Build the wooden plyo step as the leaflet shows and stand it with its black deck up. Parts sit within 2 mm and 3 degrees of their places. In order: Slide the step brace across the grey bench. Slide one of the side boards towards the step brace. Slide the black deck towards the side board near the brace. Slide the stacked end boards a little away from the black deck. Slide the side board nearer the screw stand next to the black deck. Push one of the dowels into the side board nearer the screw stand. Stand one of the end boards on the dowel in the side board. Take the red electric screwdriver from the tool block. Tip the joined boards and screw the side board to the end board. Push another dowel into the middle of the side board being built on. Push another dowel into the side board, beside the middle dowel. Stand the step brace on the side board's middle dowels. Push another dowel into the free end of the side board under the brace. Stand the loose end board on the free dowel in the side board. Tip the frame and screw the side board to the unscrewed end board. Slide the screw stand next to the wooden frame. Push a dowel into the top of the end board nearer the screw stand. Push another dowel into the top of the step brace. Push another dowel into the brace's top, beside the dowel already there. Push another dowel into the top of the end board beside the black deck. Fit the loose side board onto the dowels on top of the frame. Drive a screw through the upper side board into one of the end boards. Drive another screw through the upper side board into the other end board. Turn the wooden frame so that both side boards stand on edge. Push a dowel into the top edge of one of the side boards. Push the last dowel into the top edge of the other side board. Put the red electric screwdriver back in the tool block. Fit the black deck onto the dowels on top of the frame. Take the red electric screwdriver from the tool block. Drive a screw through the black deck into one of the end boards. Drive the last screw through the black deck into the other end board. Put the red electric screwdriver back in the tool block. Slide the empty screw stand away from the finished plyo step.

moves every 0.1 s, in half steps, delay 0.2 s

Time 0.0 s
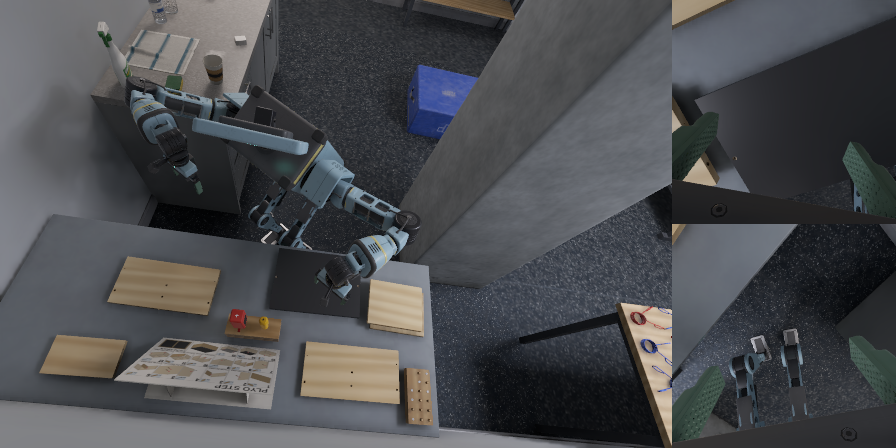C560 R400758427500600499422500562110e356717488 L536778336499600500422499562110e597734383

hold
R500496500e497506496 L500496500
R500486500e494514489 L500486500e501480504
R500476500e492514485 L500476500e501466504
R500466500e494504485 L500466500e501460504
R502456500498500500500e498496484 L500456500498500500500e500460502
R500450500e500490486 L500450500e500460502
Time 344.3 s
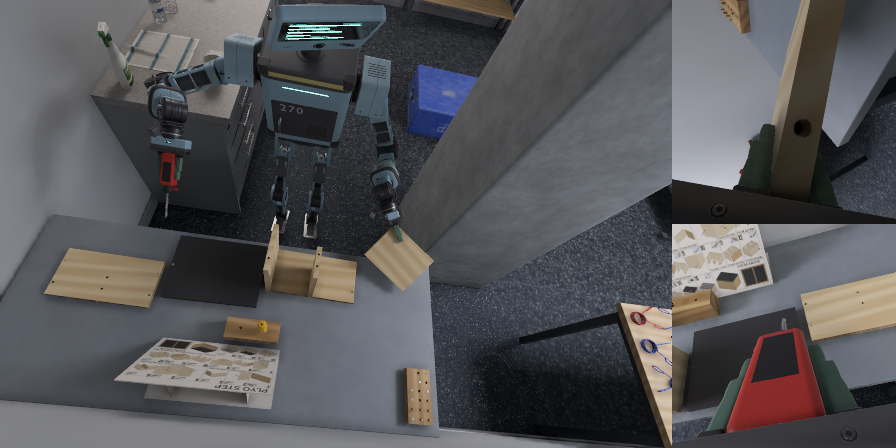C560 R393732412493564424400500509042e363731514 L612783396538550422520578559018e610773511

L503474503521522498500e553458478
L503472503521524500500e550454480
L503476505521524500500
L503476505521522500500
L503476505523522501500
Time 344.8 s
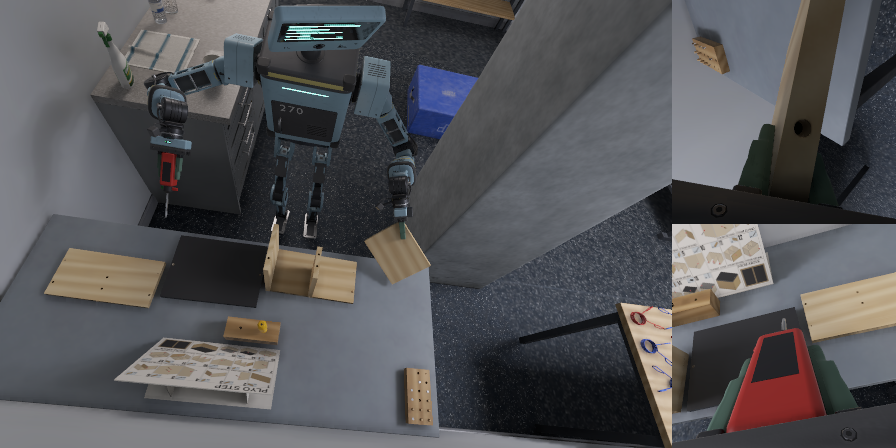C560 R393732412493564424400500509042e363731514 L612776397519568429536562569018e624761505

L503474505523524501500
L503476505523524501500
L503476505523522501500
L503476505521522500500
L502478507521524500500
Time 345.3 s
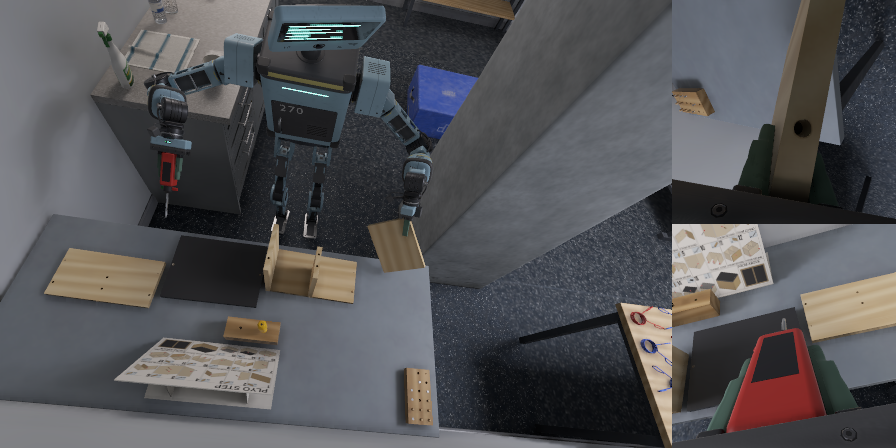C560 R393732412493564424400500509042e363731514 L612770398504583445552545572018e633748496

L502478507523524501500
L504476507525522501500
L504476507525524499500
L504478507523524501500
L504480507523524501500
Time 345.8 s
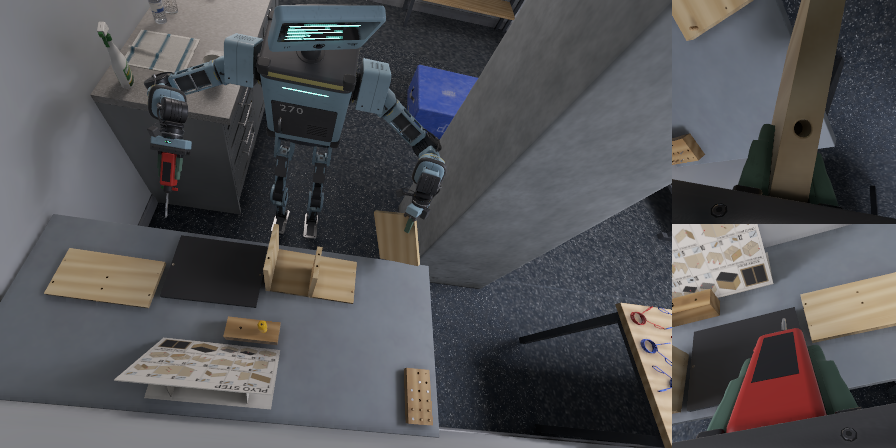C560 R393732412493564424400500509042e363731514 L613765400493594467569528567018e635739486

L504480507525524501500e495466461
L504480507525524501500e497458461
L506480508523522501500e496462463
L503482509525522501500e491468462
L506482508525524501500e487468460
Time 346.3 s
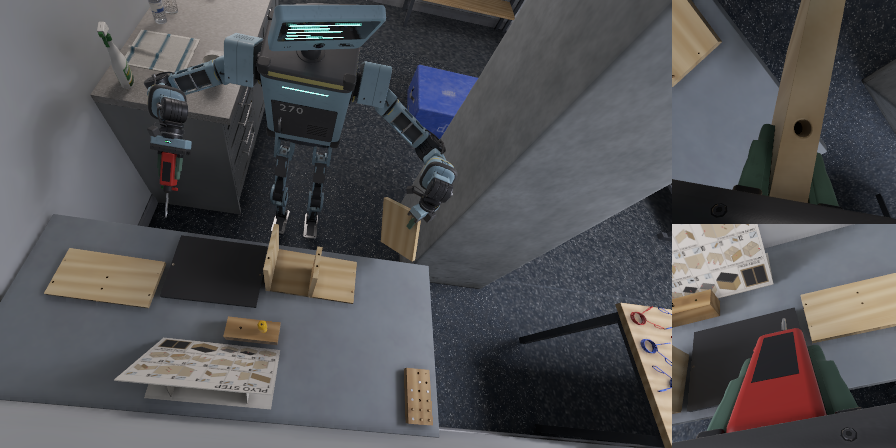C560 R393732412493564424400500509042e363731514 L614760401488599493583514553018e633730476

L504482507523524501500e488466463
L504486507525524501500e491456466
L506486508525522501500e495442469
L508484507523520501500e494434471
L508486509524522503500e488438469
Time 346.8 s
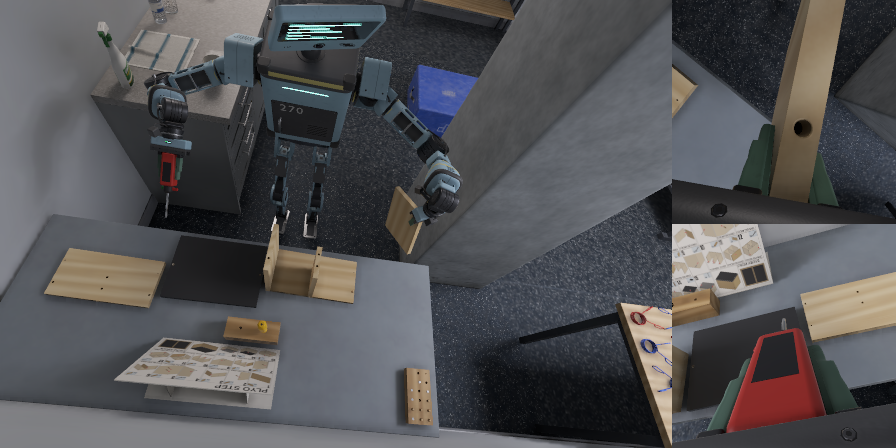C560 R393732412493564424400500509042e363731514 L615757404489597520594504534018e631719466

L506488508522520503500e485446468
L505486506518518501500e483452474
L505490504513512500500e485466481
L504494501e493486489
L499498502504500499500e495498494
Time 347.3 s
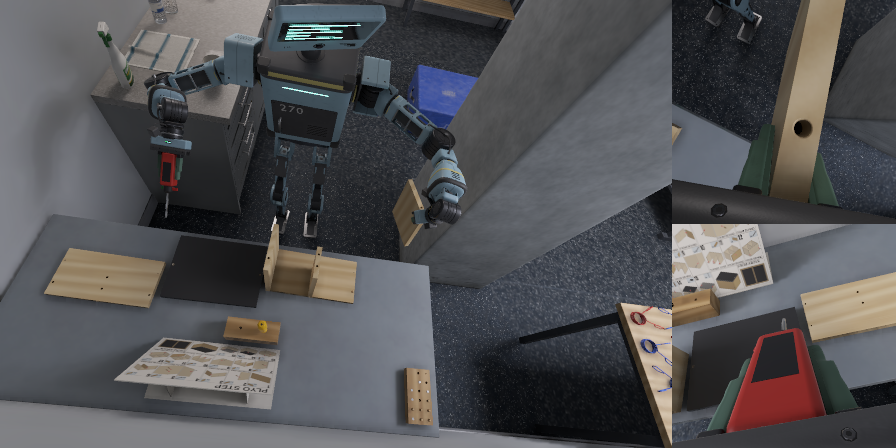C560 R393732412493564424400500509042e363731514 L617754405493591540599500516018e627706460

hold
hold
L500496500502500501500 B506499495
B518495482
B532490467
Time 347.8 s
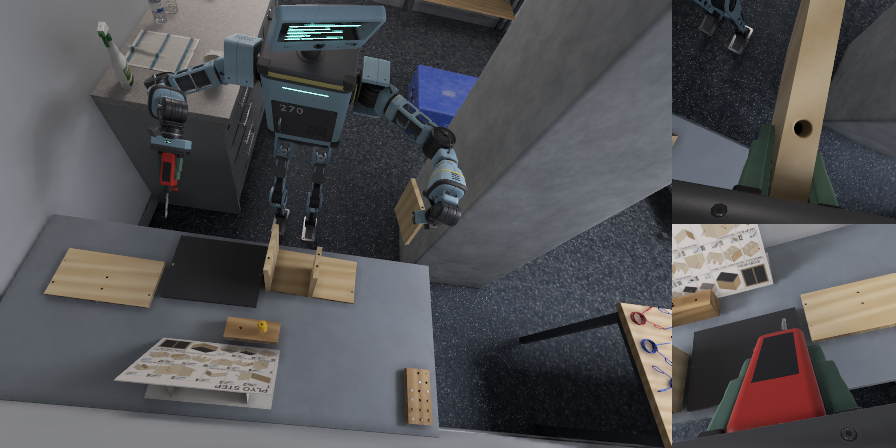C560 R393732412493564424400500509042e363731514 L617754405494591541599499515018e626705458

B544486456
B551484449
B552483448
B548485452
B539488460
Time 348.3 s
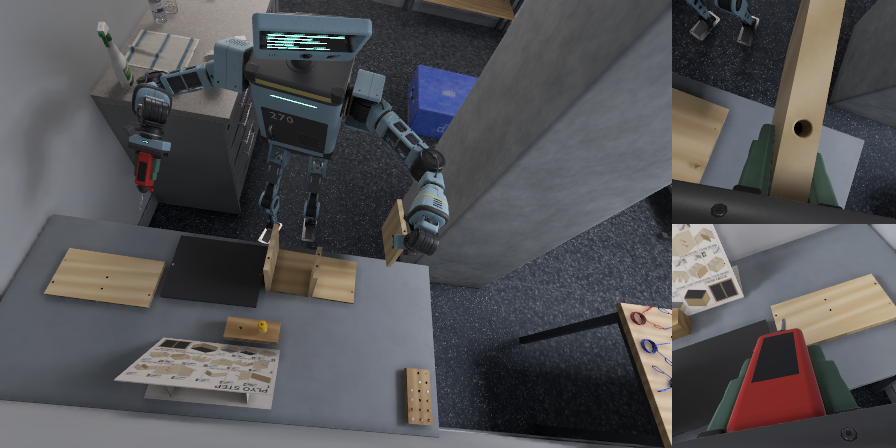C560 R371732409483564425402500522042e354731515 L592754373499591542600500502018e609705426

B526492473
B511496488
hold
hold
hold
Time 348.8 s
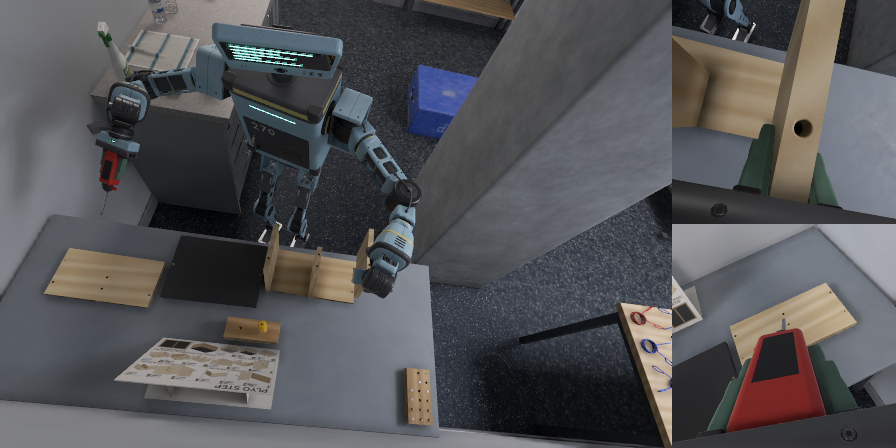C560 R348733409474565428406500534042e346731517 L563754345505591542599499489018e587705396

hold
hold
hold
hold
hold
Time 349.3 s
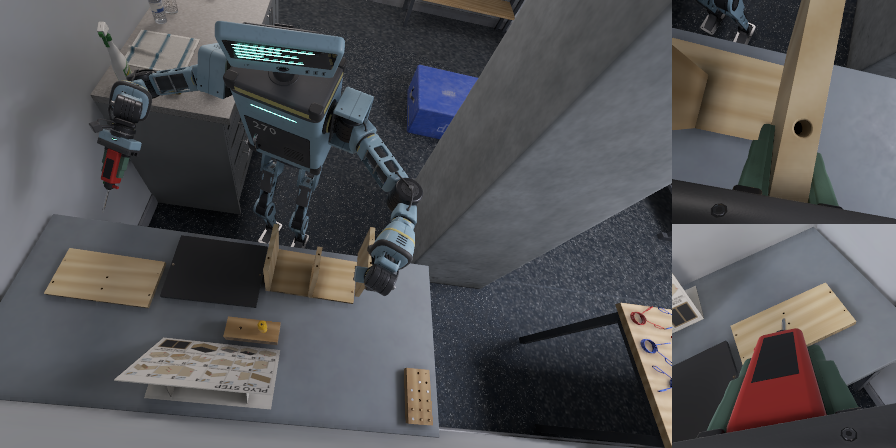C560 R349732410474564428406500534042e346731517 L564754347505591542599499490018e588705397

hold
L500514500
L502532502
L504548502
L504554502504500500500
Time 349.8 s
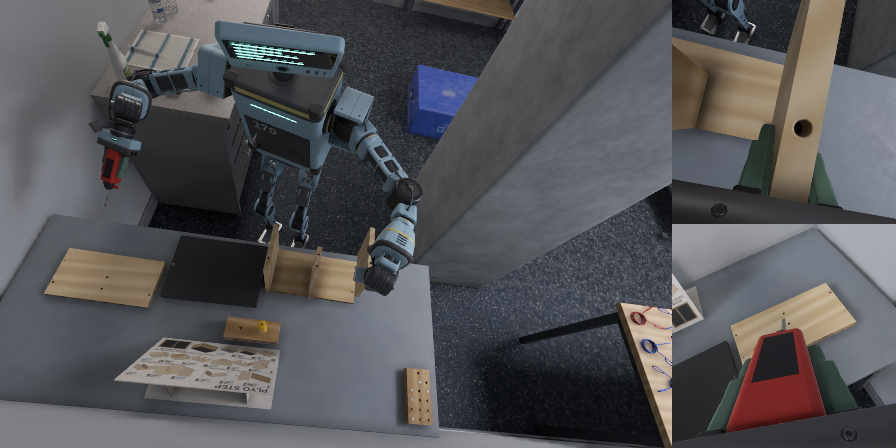C560 R349732410474564428406500534042e346731517 L564756347505591541599499490018e588707397

L502548502
L502534502
L500514502
L500502502
hold
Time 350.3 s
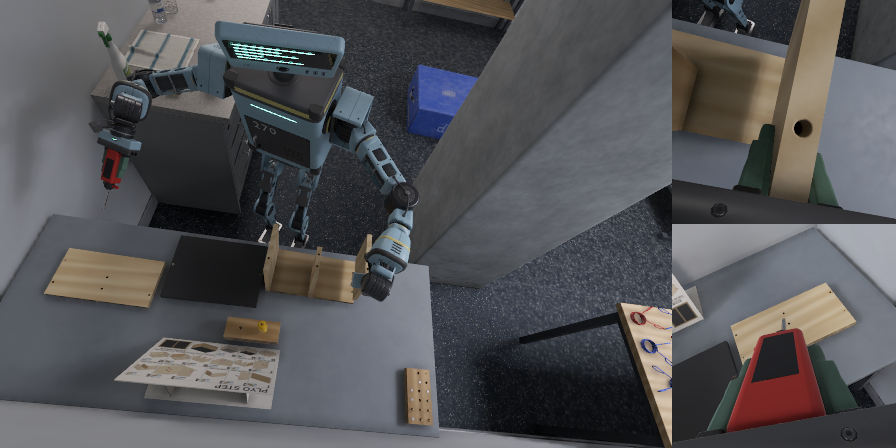C560 R349732410474564428406500534042e346731517 L565769347505590542599500490018e587712397

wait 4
L500496502
hold
hold
L496508502504502500500
L494518502
L496514500
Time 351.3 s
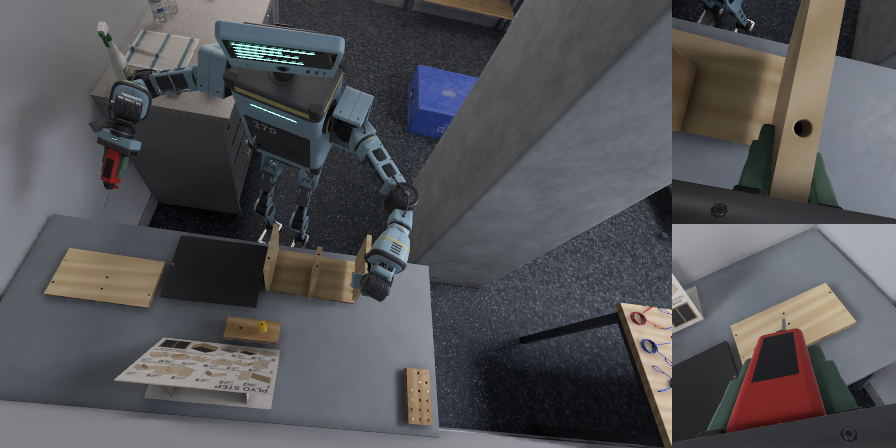C560 R349732410474564428406500534042e346731517 L565769347505590542599500490018e586712397

hold
L500496500502500502500
hold
L500498502
hold
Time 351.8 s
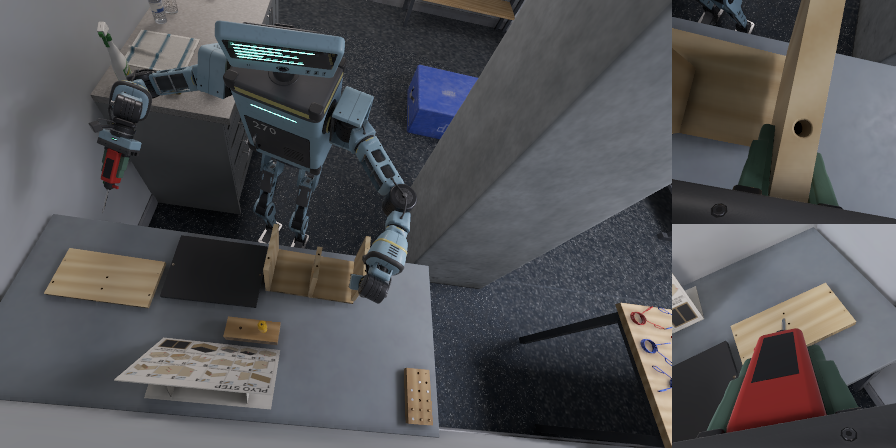C560 R349732410474564428406500534042e346731517 L564772347504590543599501489018e586713396

L500502502
L500506502
L500510502
L500510502
L502510502
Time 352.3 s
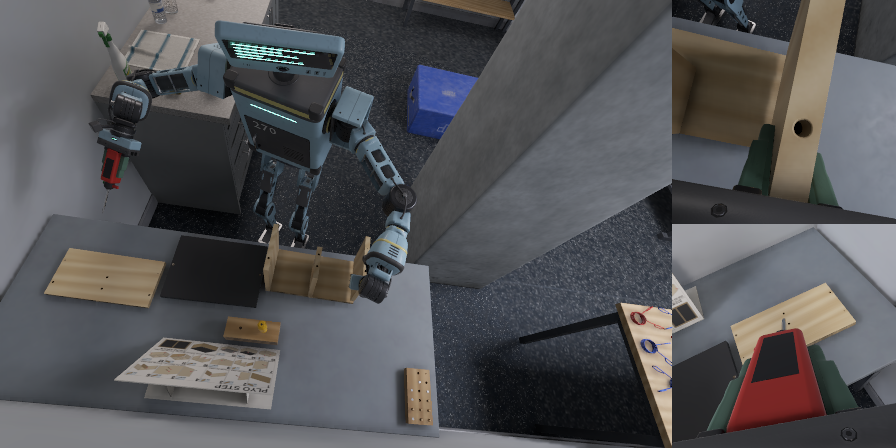C560 R349732410474564428406500534042e346731517 L564774347504590543599501489018e586714396

L502510502
L500506502
hold
hold
L500510502
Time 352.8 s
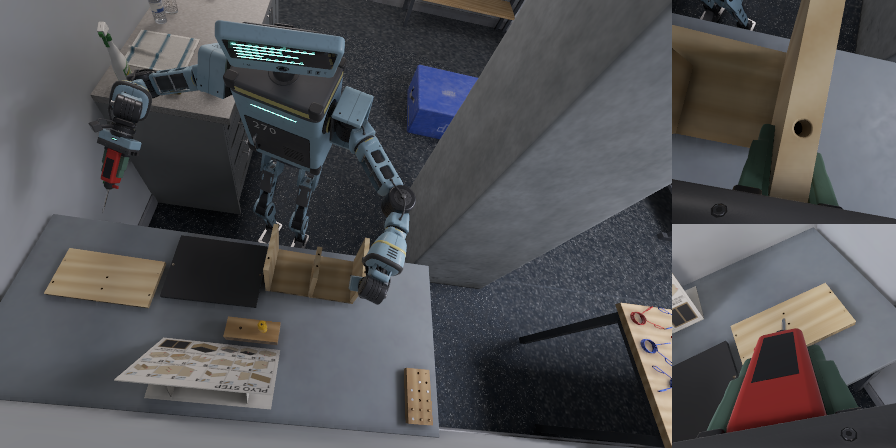C560 R349732410474564428406500534042e346731517 L564776347504590543599501489018e585715396

L500520502
L500526502
L500528504
L500530504
L502536504
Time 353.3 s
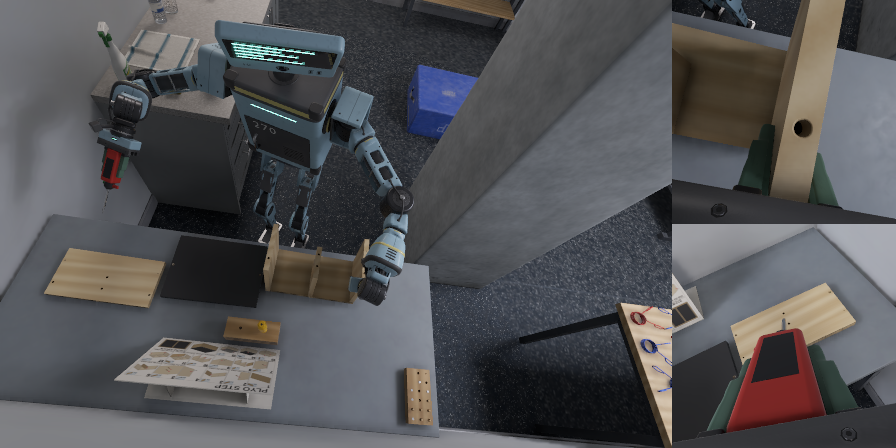C560 R349732410474564428406500534042e346731517 L564779347504590544599501489018e584716396

L502538504
L502532504
L500518504
L500506504e508494504
L500496504
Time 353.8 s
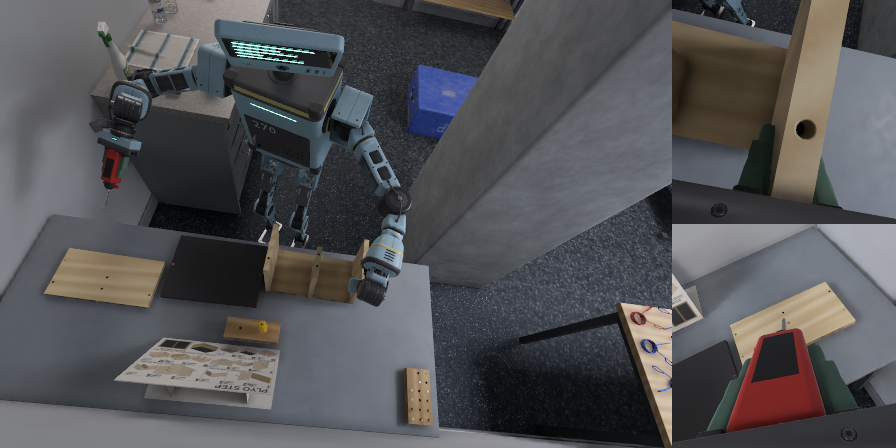C560 R349732410474564428406500534042e346731517 L564781347504590544599501489018e583717395

L500488504
L500486504
hold
hold
hold
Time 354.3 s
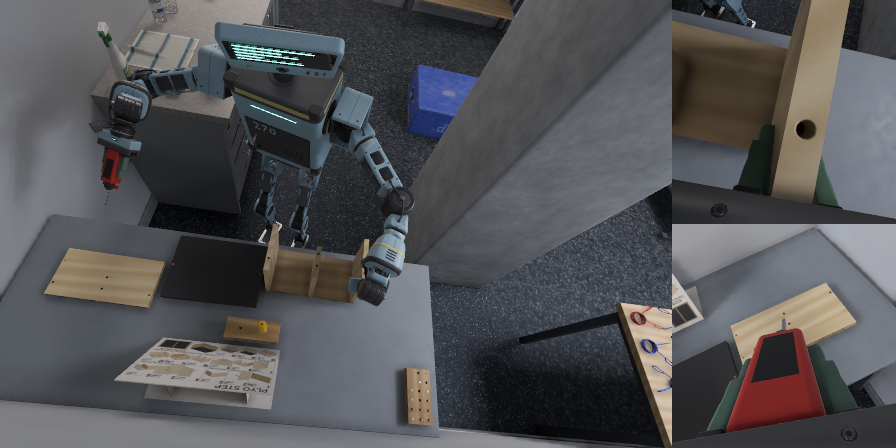C560 R349732410474564428406500534042e346731517 L564780347504590544599501490018e585716396

L500496500500502500522
hold
hold
hold
L500502500500500500500
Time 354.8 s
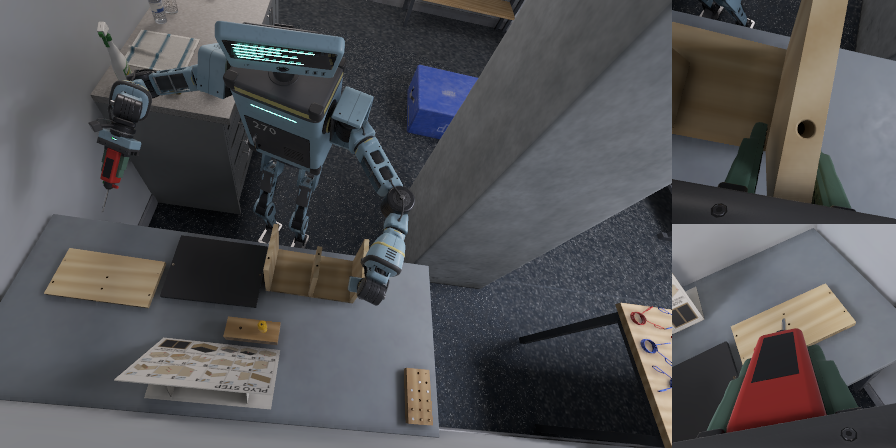C560 R349732410474564428406500534042e346731517 L564779347504590543599500489040e585715396

L500488494
L501470486500498500500
L497454480
L497446474
L497440470
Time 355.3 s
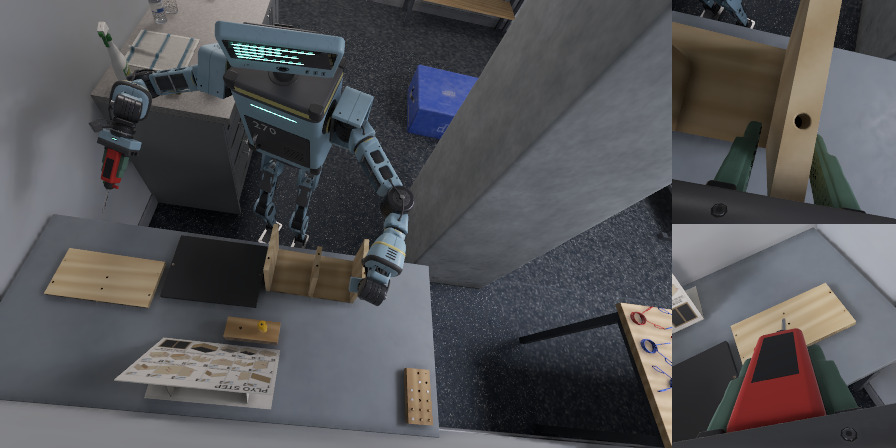C560 R349732410474564428406500534042e346731517 L564774345504590543599501490040e583713394

L497440472
L497450478
L499466484
L500484492
hold
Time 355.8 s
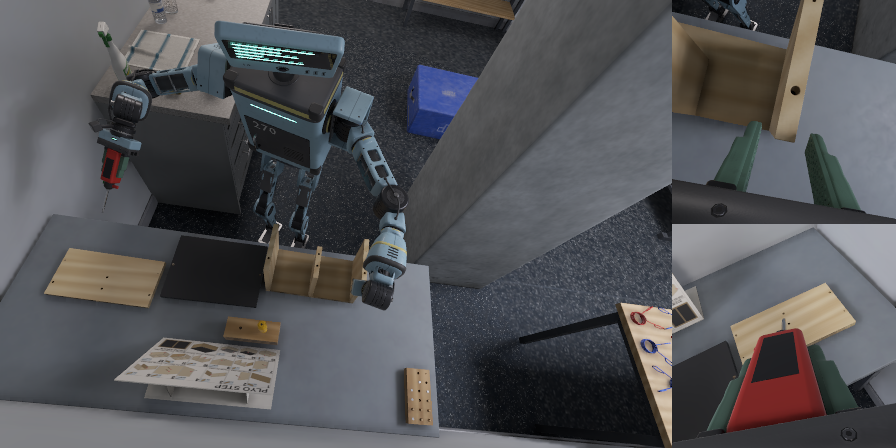C560 R349732410474564428406500534042e346731517 L563760338504590543599501490040e576708390

hold
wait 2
L500502498
hold
hold
L502500500
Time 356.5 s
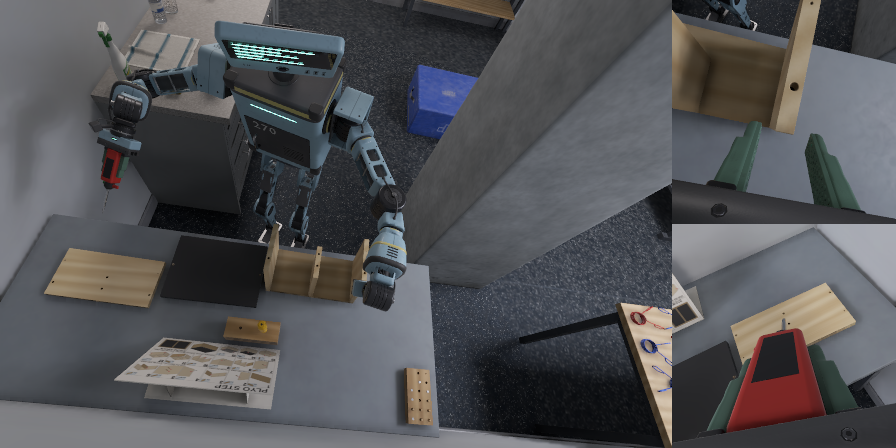C560 R349732410474564428406500534042e346731517 L563759337504590543599500490040e573707389

hold
hold
L485514485490500498504
L467528467476502497500
L448536450462502499500e508502504
L434536440452502500500
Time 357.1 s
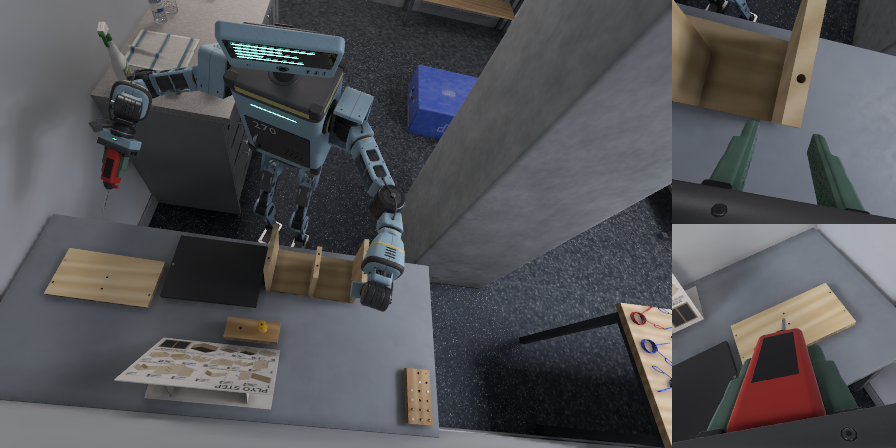C560 R349732410474564428406500534042e346731517 L561761335505592538599499489044e573707389

L422528435446502504500
L416518433444500508500
L416500439444498512500
L418488447445498516500
L420478457445500520500
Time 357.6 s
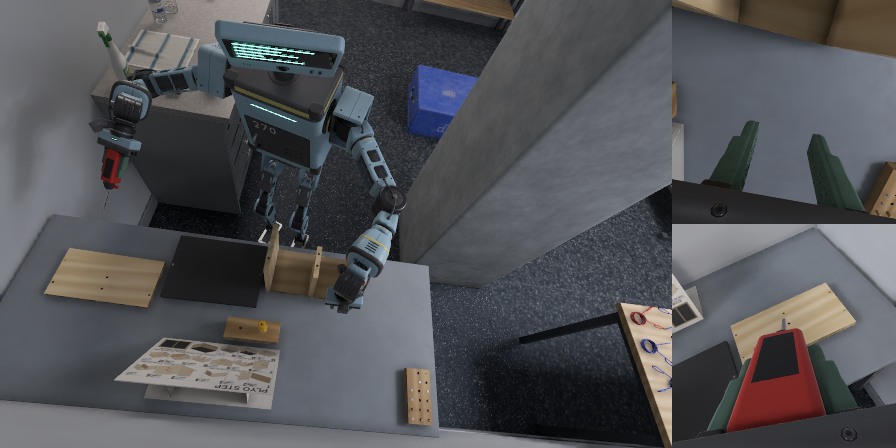C560 R349732410474564428406500534042e346731517 L538767317501599487600498491044e576710391

L423468465445500522500
L431462481445498522500e535504517
L438462502445496520500
L457470534449492514500
L474482563452490508500
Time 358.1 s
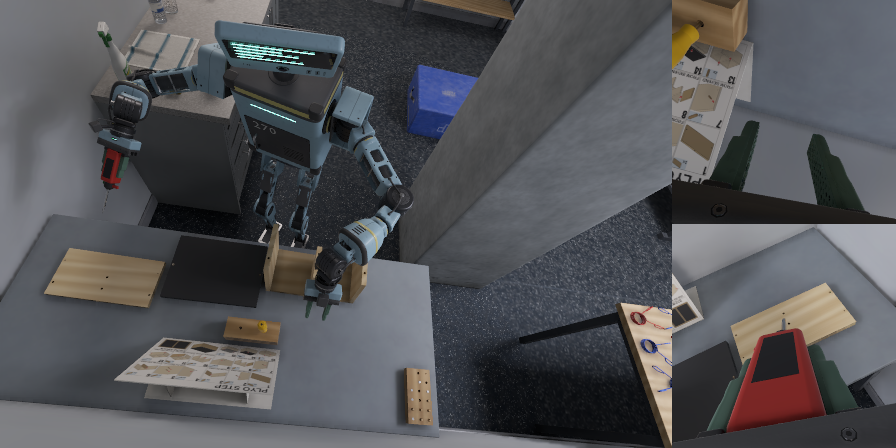C560 R349732410474564428406500534042e346731517 L518759310485579440599512491044e584712395

L487492584460486503500
L493492594466484499500
L483478589466486501500
L469466585464488505500
L461458581464490509500
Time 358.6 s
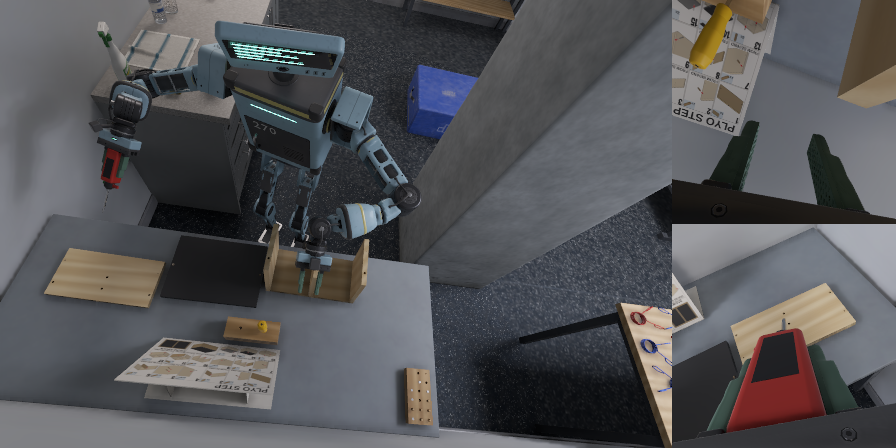C560 R349732410474564428406500534042e346731517 L513754332492550414599513498044e592718401

L455456580462490511500
L455462582462488507500
L461474583466486501500
L474488563476486497500e433532477
L487496540488488496500e451520484
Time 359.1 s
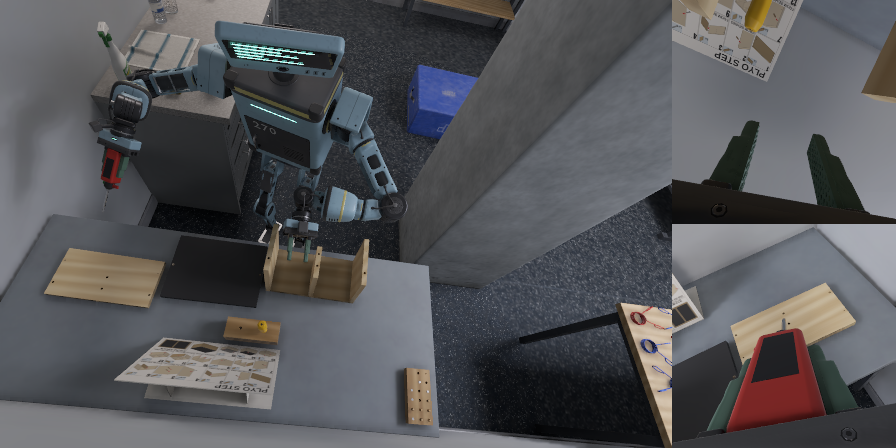C560 R349732410474564428406500534042e346731517 L503744355499518402598520502044e579729397

L491500528494492494500e462520493
L485504529494494494500e469554513
L487502530494494494500e474596541
L493502528494492494500e478602551
L493502534494490492500e470594553
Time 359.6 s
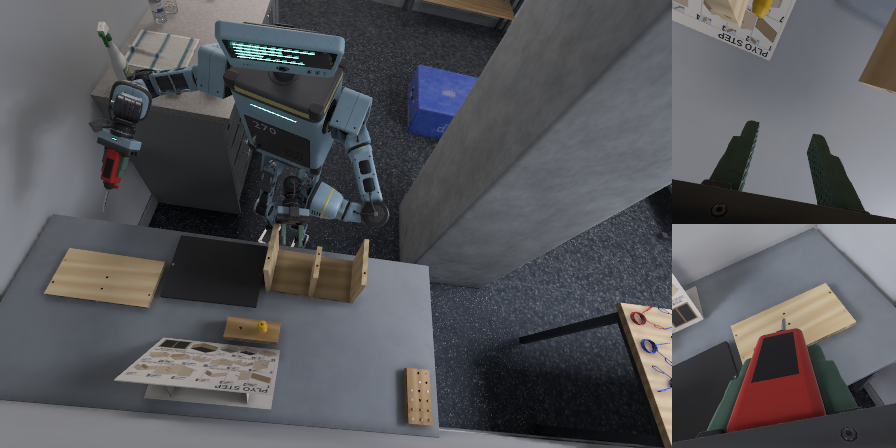C560 R349732410474564428406500534042e346731517 L499743365507510401598516509044e569742399

L486498552493486486500e447606570
L483500567493482482500e431610587
L486498566493482482500e435586580
L488492554495486484500e448556562
L493496534498492490500e467532537
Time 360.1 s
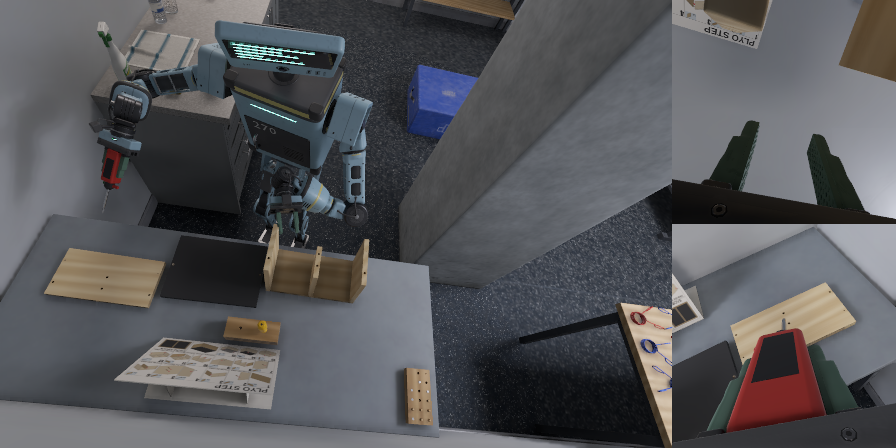C560 R349732410474564428406500534042e346731517 L496743379522502402598504522044e555769418

Le487512514
hold
hold
hold
B500500502
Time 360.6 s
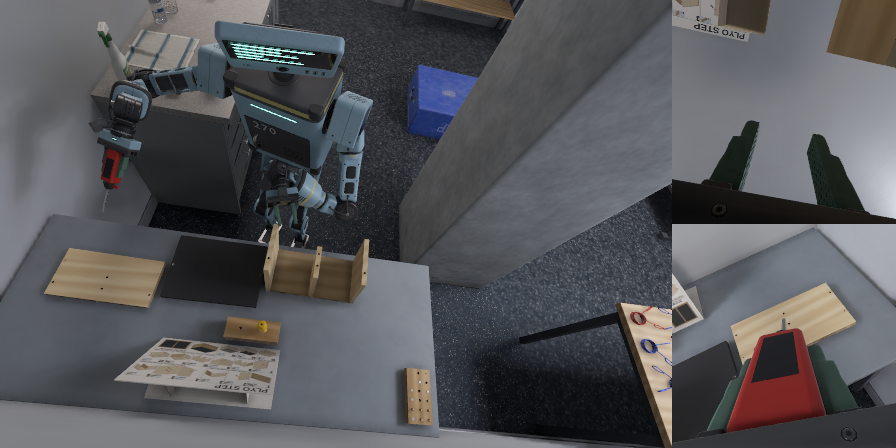C560 R349732410474564428406500534042e346731517 L495743383525501403597500525044e551773423

B502502507
B504503513
L502500498 B506505520
B508507526
B510508532
B512509537
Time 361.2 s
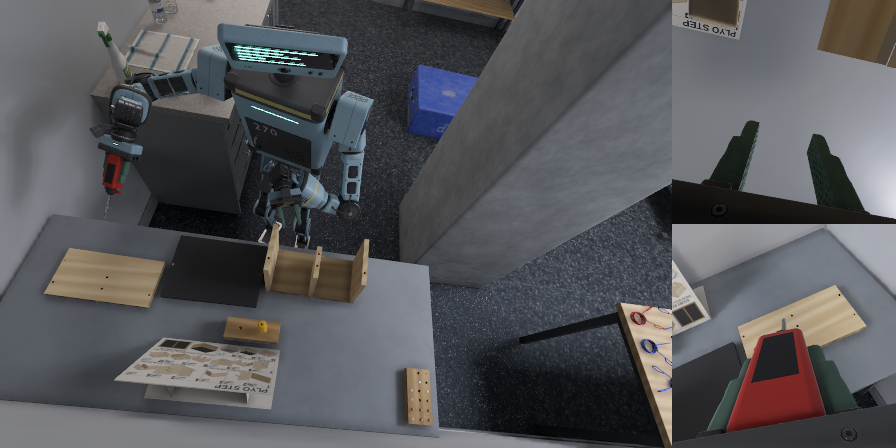C560 R354732401477564427404500530042e346731505 L501743381530501405595500530044e556773424

B513511543
B515512548
B516513553
B517515558
B519516563
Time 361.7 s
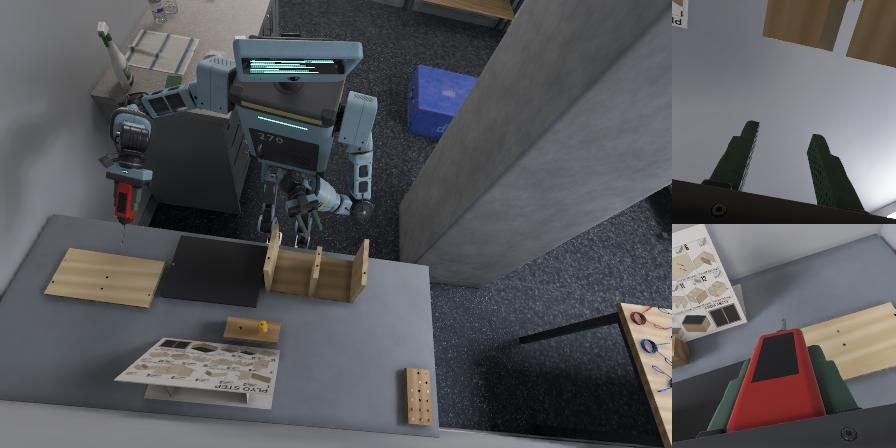C560 R372732376488564424401500516042e349731480 L520743377543501410590500543044e567773426

B520517566
B521518570
B522519573
B522520576
B523521579
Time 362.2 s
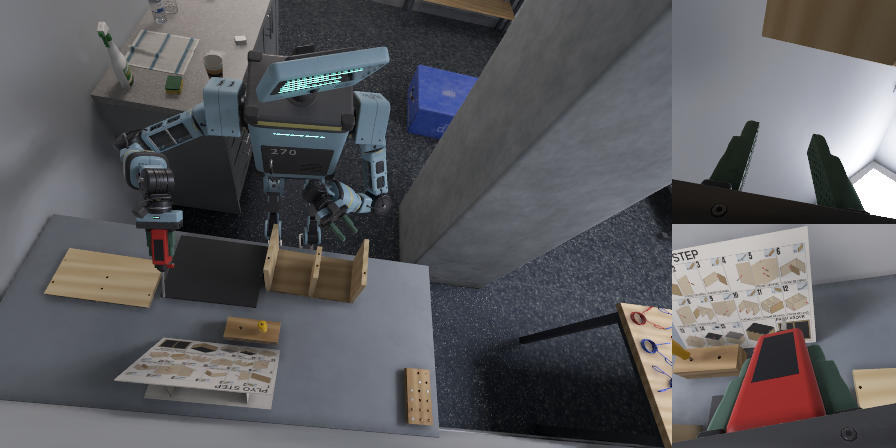C560 R410732339507564424400500491042e362731434 L554743376564501423577500564044e587773436

B524521580
B524522582
B524522583
B525522584
B525522583
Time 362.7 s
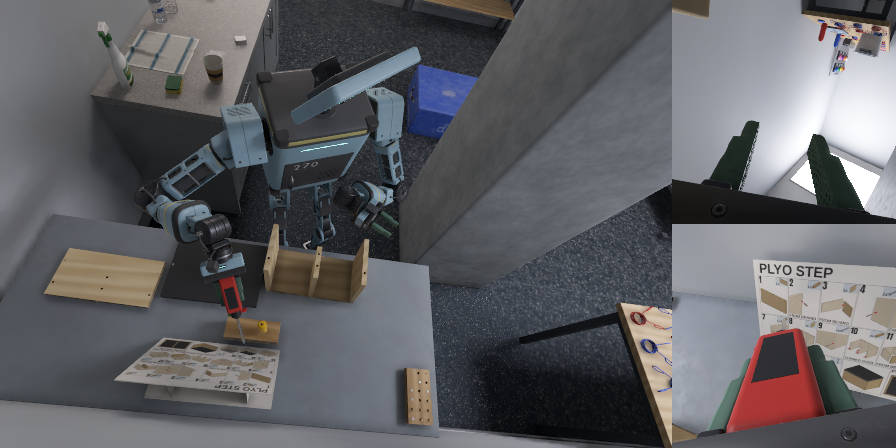C560 R474732305532564430409500459042e402731375 L598743388586501448552500586044e612773458

B525522583
B524522583
B523521580
B523520579
B523519576
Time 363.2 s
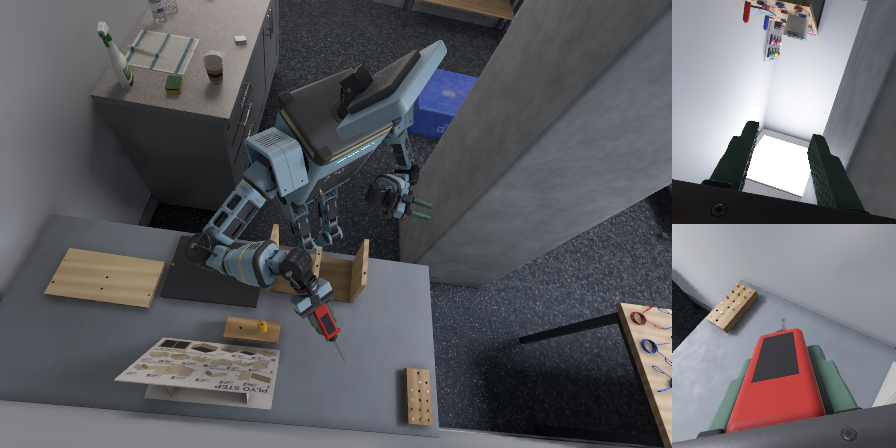C560 R537732295550565442425500434042e442731345 L631743410597501475525500597044e623773478

B522519574
B521519570
B520518567
B519516563
B517515559
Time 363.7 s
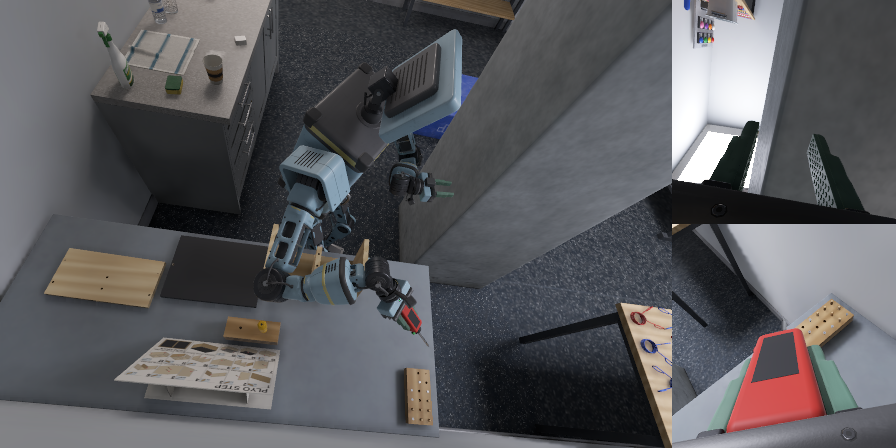C560 R604732305566564461449500414042e504731321 L658743444600501507493500600044e629773508

B516514554
B515512550
B514511545
B512510539
B510508533
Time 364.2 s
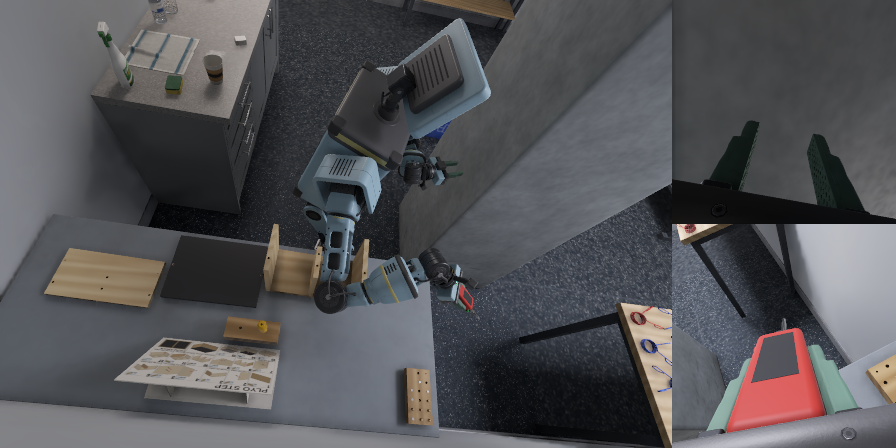C560 R643732322572564474467500406042e537731318 L669743468597501526474500597044e629773523

B508507527
B506505521
B505503515
B503502509
hold
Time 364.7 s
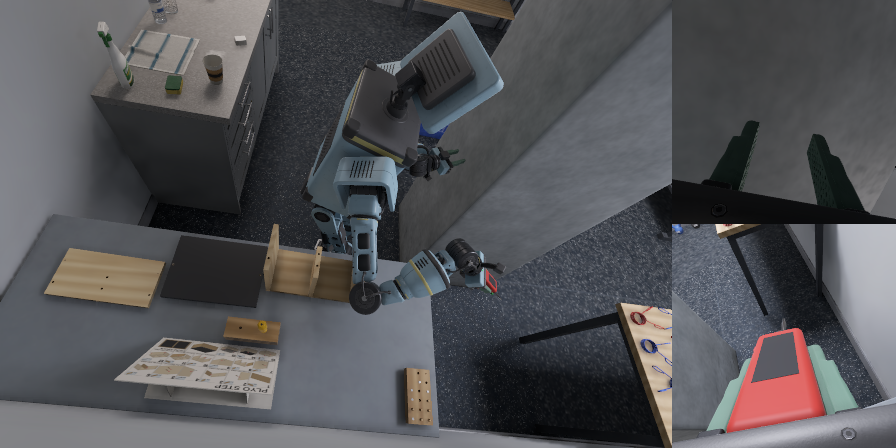C560 R666732337575564484479500402042e562731319 L674743485592501538462500593044e626773535

hold
hold
hold
hold
hold
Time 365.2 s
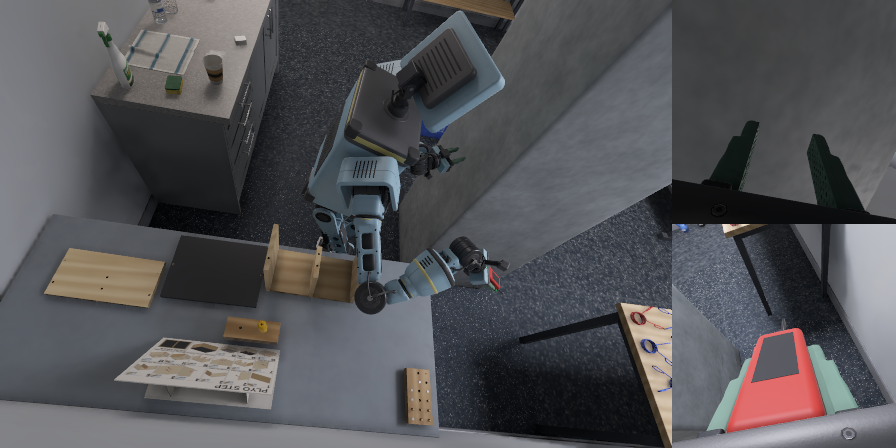C560 R668732338575564485480500402042e563731319 L674743486592501539461500592044e626773535

hold
hold
E491499
E468497
E437495
E405493
